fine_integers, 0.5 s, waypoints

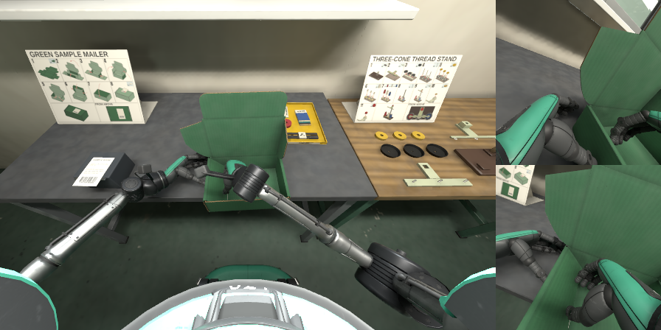R 406 73 831, 0 35 -94, 100 -2 0, 44, tips 14 17 125, 21 77 125, 4 76 125, -13 77 121, -27 79 109. L 464 147 823, 5 -90 -42, -100 -3 -6, 93, tips 14 7 125, 21 -101 125, 4 -102 125, -13 -102 122, -27 -100 105. Base. Head 0 47. Camera 125 0 1305, 60 0 -80, 0 -100 0
40594,7255,83100,-20508,-20056,-3623,4380,1422,1745,12503,2074,7655,12537,387,7595,12519,-1285,7726,12133,-2748,7880,10945,46435,14668,82266,15311,-15513,10384,9337,1444,703,12454,2111,-10104,12548,430,-10163,12523,-1268,-10172,12189,-2747,-9951,10487,0,0,0,0,8189

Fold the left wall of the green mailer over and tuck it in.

40361,10301,80971,-20908,-19782,-3583,4453,1525,1754,12403,2079,7594,12541,384,7588,12523,-1281,7709,12130,-2738,7935,10937,46362,13996,82233,15332,-15494,10410,9513,1593,914,12348,2132,-10082,12514,427,-10141,12525,-1273,-10175,12186,-2806,-10145,10376,-7,-8,-3,-4,8176
